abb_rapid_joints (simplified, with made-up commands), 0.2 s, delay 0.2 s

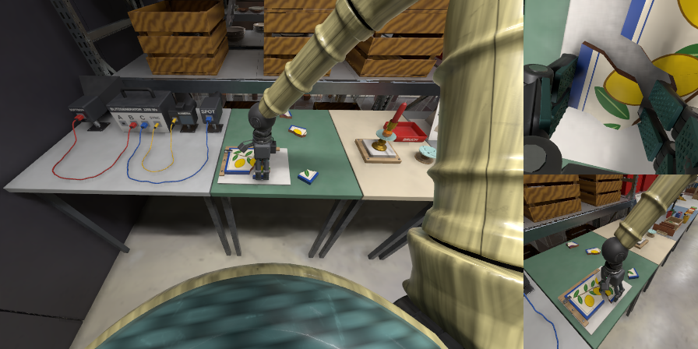R joints 138 12 26 116 -45 -38 -30, 641 -87 34, -2 0 -100, 99 -15 -2, 69. Torso joints 529. Camera 129 -11 576, 66 -9 -74, -14 -99 0
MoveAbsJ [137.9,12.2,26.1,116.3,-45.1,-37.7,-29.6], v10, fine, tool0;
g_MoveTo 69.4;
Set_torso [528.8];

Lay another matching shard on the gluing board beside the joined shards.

MoveAbsJ [137.8,11.8,25.6,116.6,-45.6,-36.7,-29.2], v10, fine, tool0;
g_MoveTo 80.3;
